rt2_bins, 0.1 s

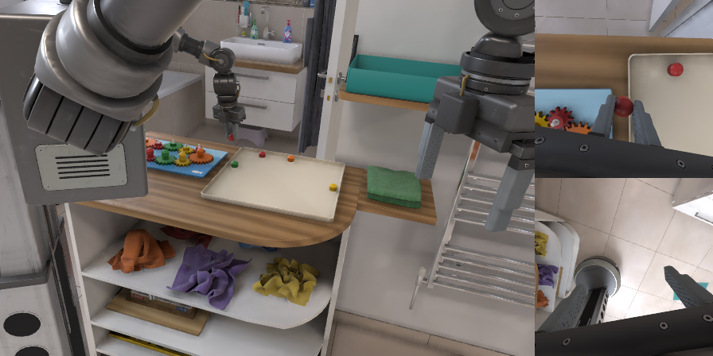R 476 -436 414, 0 0 -100, 0 -100 0, 110. L 437 600 90, 17 17 -97, 70 -71 0, 25. Base. Camera 140 -755 619, 28 85 -45, 96 -28 6

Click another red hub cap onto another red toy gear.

0 128 128 128 128 128 128 0 109 132 129 128 129 122 226 128 128 128
